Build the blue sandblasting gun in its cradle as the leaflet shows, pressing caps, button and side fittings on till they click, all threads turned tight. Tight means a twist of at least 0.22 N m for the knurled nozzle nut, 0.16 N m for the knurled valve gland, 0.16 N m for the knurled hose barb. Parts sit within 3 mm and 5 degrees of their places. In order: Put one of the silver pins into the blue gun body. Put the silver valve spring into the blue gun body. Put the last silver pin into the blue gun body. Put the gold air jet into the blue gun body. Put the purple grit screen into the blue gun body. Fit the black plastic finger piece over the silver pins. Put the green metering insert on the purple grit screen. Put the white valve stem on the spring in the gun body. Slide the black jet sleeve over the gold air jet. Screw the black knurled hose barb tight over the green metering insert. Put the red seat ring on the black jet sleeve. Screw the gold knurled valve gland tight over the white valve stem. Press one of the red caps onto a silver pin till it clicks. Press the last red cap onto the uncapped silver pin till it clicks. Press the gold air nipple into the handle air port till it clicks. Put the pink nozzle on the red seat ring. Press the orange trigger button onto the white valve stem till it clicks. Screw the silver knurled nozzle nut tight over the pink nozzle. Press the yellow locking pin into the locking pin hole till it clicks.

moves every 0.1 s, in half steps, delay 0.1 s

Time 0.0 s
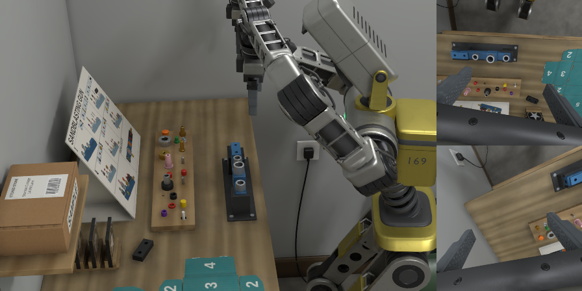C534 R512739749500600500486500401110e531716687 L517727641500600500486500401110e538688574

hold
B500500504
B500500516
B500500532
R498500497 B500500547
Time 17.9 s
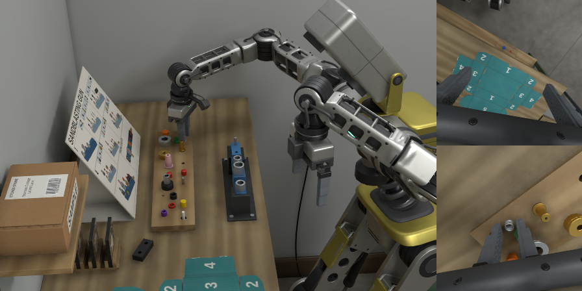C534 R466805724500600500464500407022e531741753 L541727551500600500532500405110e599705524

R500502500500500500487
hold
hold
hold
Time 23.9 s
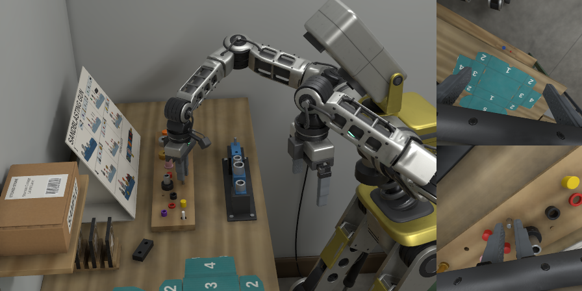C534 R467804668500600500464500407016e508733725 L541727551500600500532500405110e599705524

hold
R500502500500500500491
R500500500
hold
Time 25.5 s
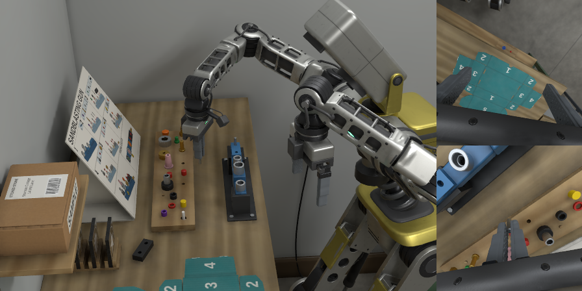C534 R482788674500600500464500407007e517728737 L541727551500600500532500405110e599705524

R594484540
R577488532
R552492522
R532496513
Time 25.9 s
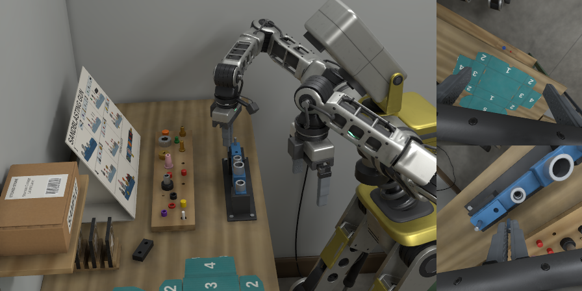C534 R503784683500600500464500407007e530733751 L541727551500600500532500405110e599705524

R514498508
hold
R500500500
hold
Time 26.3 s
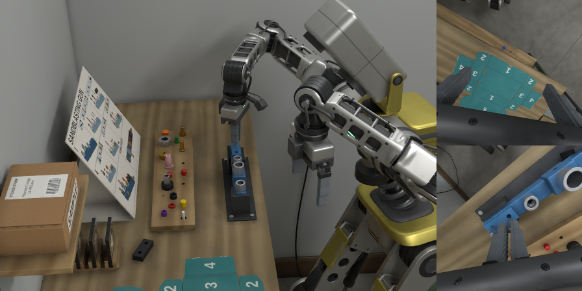C534 R505783685500600500463500407007e531734752 L541727551500600500532500405110e599705524

R500502500
R500506500
R500512500
R500516500
R500516500
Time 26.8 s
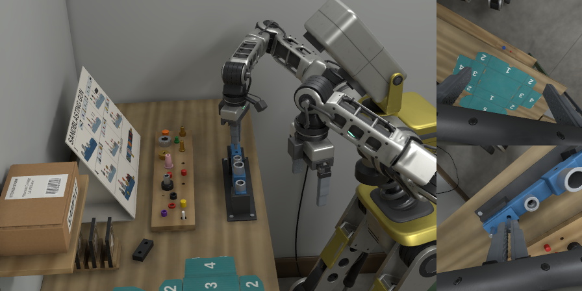C534 R505785685500600500463500407007e531734752 L541727551500600500532500405110e599705524

R500512500
R500510500
hold
hold
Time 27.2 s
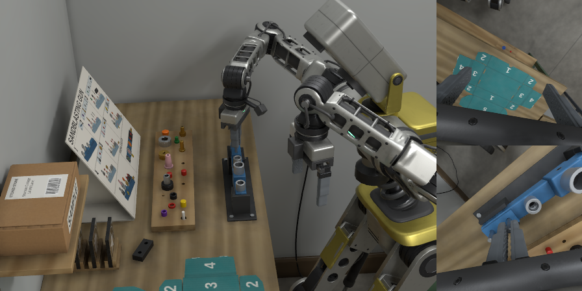C534 R505788685500600500463500407007e531735752 L541727551500600500532500405110e599705524

hold
R500504500
R500508500
R500510500
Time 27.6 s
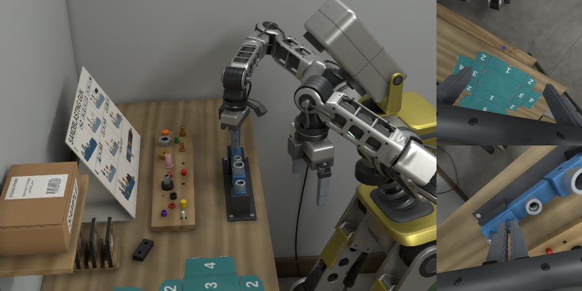C534 R505789685500600500463500407007e531735752 L541727551500600500532500405110e599705524

R500506500500500500508
hold
hold
hold
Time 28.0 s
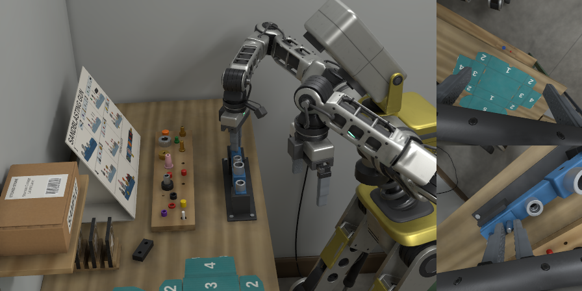C534 R505789685500600500463500407015e531735752 L541727551500600500532500405110e599705524

hold
R500492500
R500480500
R498462501
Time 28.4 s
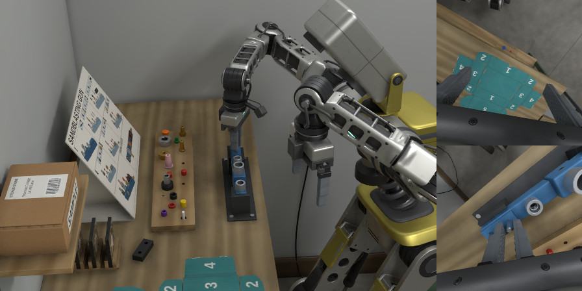C534 R505788685500600500463500407015e531735752 L541727551500600500532500405110e599705524

R492452505
R478456514
R463472524500500500506
R441500538
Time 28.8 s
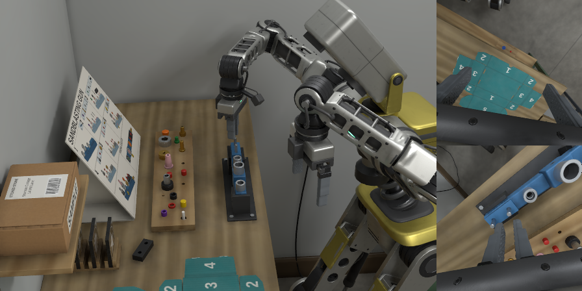C534 R501779687500600500463500407021e532734752 L541727551500600500532500405110e599705524

R423524551
R415540556e501506502
R413546557
R412546556
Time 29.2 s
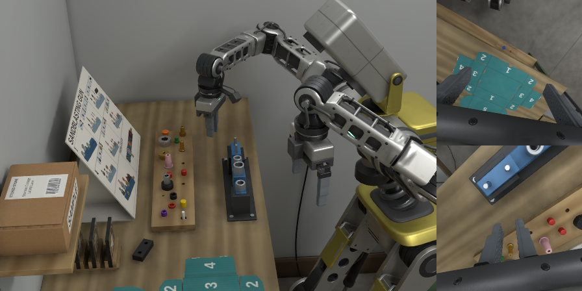C534 R484786698500600500463500407021e532735752 L541727551500600500532500405110e599705524

R417546555
R425542550
R434534542
R453524527
